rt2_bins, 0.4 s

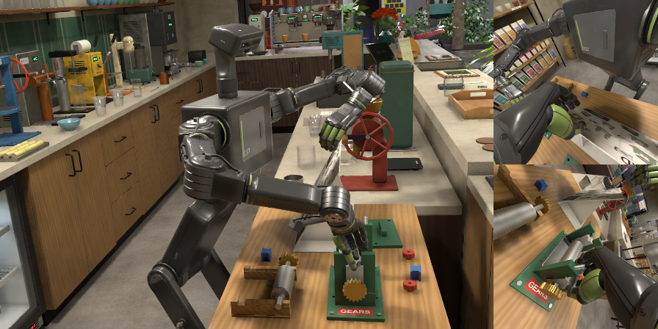R 496 -264 135, 28 11 -95, -38 92 0, 32, tips 15 23 124, 21 70 125, 4 70 125, -13 72 122, -27 73 109. L 303 130 321, -32 8 -95, 36 93 -4, 33, tips 15 -22 124, 21 -70 125, 4 -71 125, -13 -71 122, -27 -73 109. Base. Camera 885 -1451 767, -47 84 -28, 88 47 -7

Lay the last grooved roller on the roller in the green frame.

0 128 128 178 128 128 128 168 128 128 128 128 128 128 128 128 128 128 128 128 128 128 128 128 128 128 128 128 128 167 128 128 128 128 128 128 128 128 128 128 128 128 128 128 128 128 128 128
